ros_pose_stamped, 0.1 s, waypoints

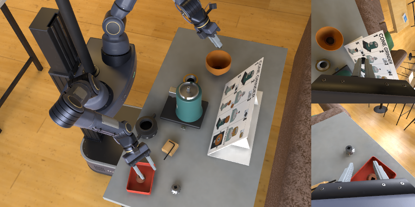R 401 -429 96, 55 -41 -72, -59 -81 1, 55. L 586 141 335, 57 -6 -82, 68 -53 51, 9. Base. Camera 714 -918 1503, -22 50 -84, 96 28 -9
right_pose: {position: {x: 0.4009, y: -0.4288, z: 0.0955}, orientation: {x: 0.883, y: -0.288, z: 0.352, w: 0.118}}
right_gripper: {position: 0.0548}
left_pose: {position: {x: 0.5856, y: 0.1409, z: 0.3351}, orientation: {x: 0.839, y: 0.455, z: 0.245, w: 0.171}}
left_gripper: {position: 0.0086}
base: {forward: 0.0000, left: 0.0000, turn_left: 0.000}

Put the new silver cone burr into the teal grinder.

right_pose: {position: {x: 0.4845, y: -0.4256, z: 0.0884}, orientation: {x: 0.884, y: -0.273, z: 0.362, w: 0.115}}
left_pose: {position: {x: 0.5857, y: 0.1415, z: 0.3350}, orientation: {x: 0.839, y: 0.455, z: 0.245, w: 0.171}}
left_gripper: {position: 0.0000}
base: {forward: 0.0001, left: 0.0005, turn_left: 0.000}
